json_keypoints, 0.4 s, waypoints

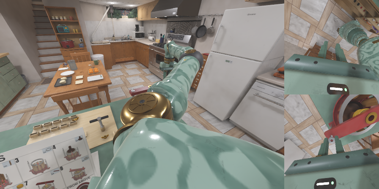R -79 -794 265, 0 1 -100, 97 26 0, 21. L 376 263 350, 0 0 -100, -66 -75 0, 26. Base. Head -86 35. Camera 53 -88 601, 6 -82 -57, -100 -7 0
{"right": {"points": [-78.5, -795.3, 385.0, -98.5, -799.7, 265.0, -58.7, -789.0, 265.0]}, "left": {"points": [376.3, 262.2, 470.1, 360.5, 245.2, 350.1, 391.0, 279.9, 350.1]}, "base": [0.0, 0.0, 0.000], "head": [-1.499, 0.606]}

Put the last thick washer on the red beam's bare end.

{"right": {"points": [-78.9, -796.1, 381.8, -88.9, -797.9, 261.8, -69.6, -792.7, 261.8]}, "left": {"points": [376.4, 262.2, 470.1, 360.6, 245.3, 350.1, 391.1, 280.0, 350.1]}}
